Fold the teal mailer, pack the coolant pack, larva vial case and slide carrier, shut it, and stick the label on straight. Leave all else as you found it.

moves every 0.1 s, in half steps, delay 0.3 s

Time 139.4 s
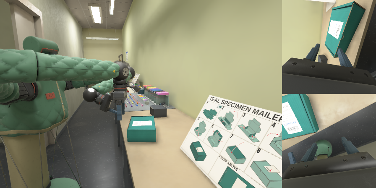C510 R478560434500600500496500400080e385496349 L474564486591541497459591501060e473512600

done
